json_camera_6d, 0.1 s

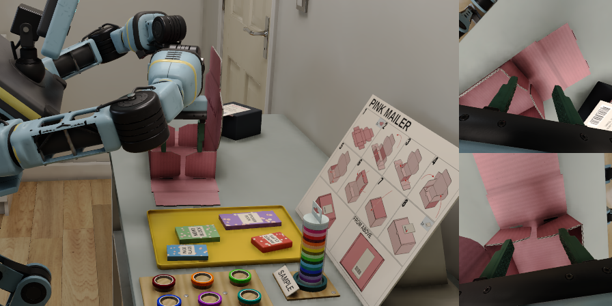R -114 -15 1596, -5 95 31, -99 0 -14, 75. L -169 -130 1827, -5 94 34, 62 -23 75, 58. Base. Camera 599, 5 -94 -33
{"right": {"position": [-0.114, -0.015, 1.596], "rotation": [0.134, 0.313, -0.940, -0.990, -0.001, -0.142], "gripper": 0.075}, "left": {"position": [-0.169, -0.130, 1.827], "rotation": [-0.781, -0.250, 0.572, 0.622, -0.233, 0.748], "gripper": 0.058}, "base": [0.000, 0.000, 0.000]}

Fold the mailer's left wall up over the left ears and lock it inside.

{"right": {"position": [-0.115, -0.005, 1.601], "rotation": [0.133, 0.311, -0.941, -0.990, 0.002, -0.139], "gripper": 0.075}, "left": {"position": [-0.174, -0.136, 1.860], "rotation": [-0.919, -0.179, 0.350, 0.389, -0.289, 0.875], "gripper": 0.025}, "base": [0.000, 0.000, 0.000]}
